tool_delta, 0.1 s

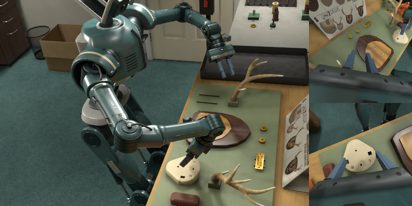R 27 1018 1026, -45 86 24, 44 -2 90, 88. L 230 903 1384, 24 69 -68, -96 4 -29, 30. Base. Camera 1118, -6 60 80, 100 10 0

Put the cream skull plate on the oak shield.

R495489516510499487500 L500500500 B500500500
